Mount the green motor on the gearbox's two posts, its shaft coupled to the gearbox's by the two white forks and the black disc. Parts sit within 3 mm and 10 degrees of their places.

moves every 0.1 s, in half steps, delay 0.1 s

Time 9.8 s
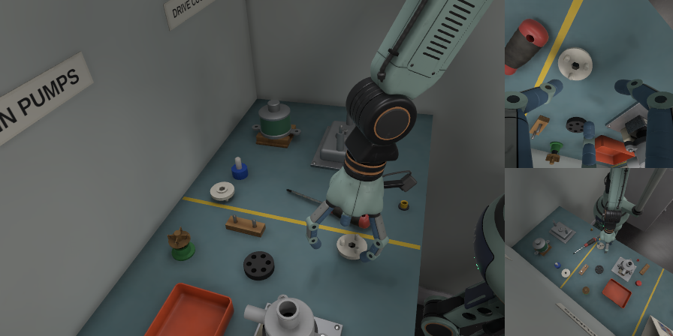C538 R528630362485599497472493404078t500452646i541524646m459524646e586497372

R506538512505494481500
R502542504502496491500
R500534500501498498500
R502522501
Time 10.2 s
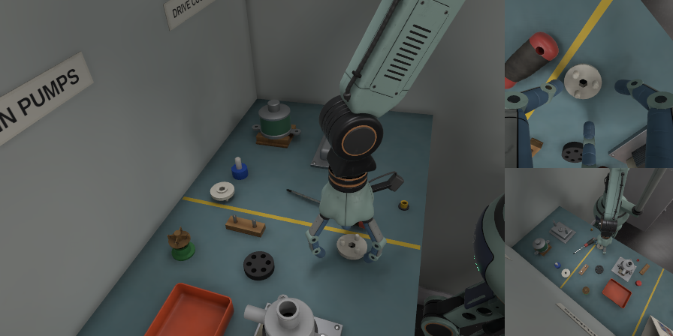C538 R529638365500600500477500403078t500453646i541524646m459524646e575503371

R500512500
R500504500
hold
hold
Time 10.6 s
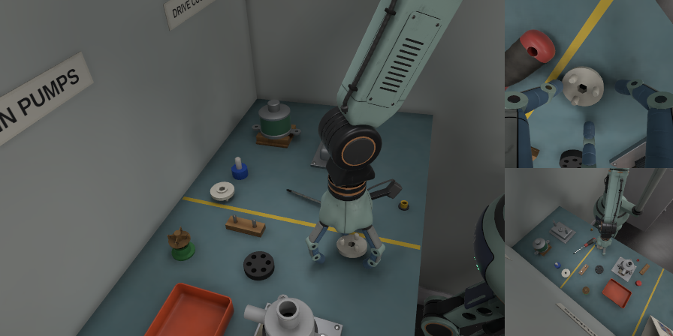C538 R529642365500600500477500403078t500453646i541524646m459524646e573504371

hold
R505498504
R510498510
R514500511
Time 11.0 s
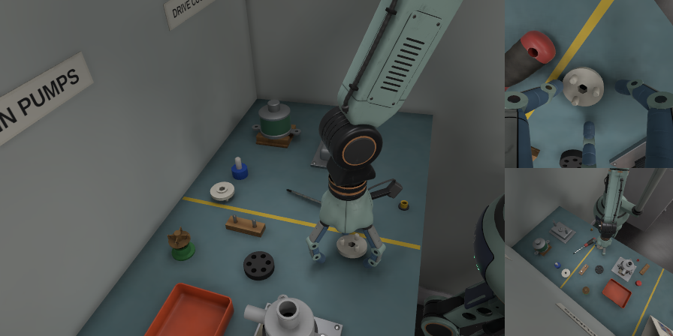C538 R530641365500600500477500403078t500453646i541524646m459524646e574504372

R515502509
hold
R502500501
hold
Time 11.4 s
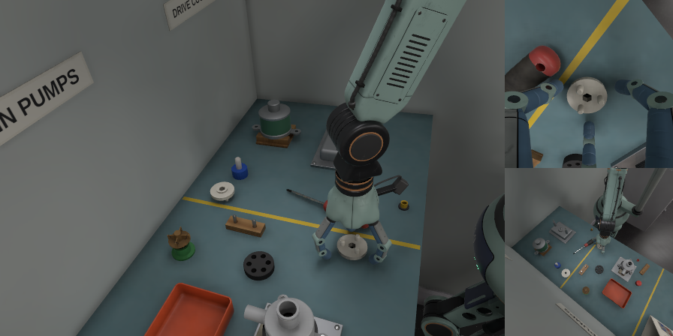C538 R532642367500600500477500403078t500453646i541524646m459524646e575503372

hold
R505504504t500505500i496497500m504497500
R508508509t500511500i491494500m509494500
R507506508t500512500i490494500m510494500
Rt500512500i490494500m510494500
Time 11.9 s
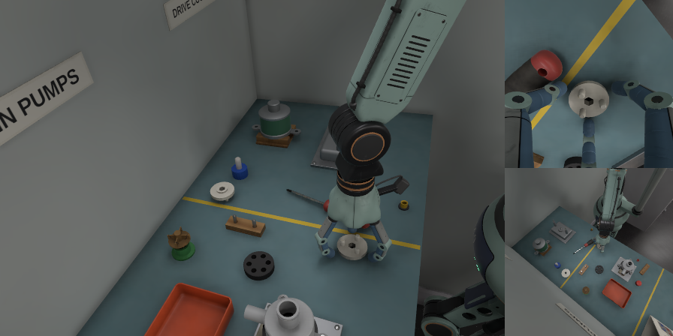C538 R533643368500600500477500403060t500463646i534519646m466519647e574503373

Rt500503499i496498499m504498499
Rt500509497i487493496m513493496
Rt500518493i477487490m523487490
Rt500523491i471483486m529483486
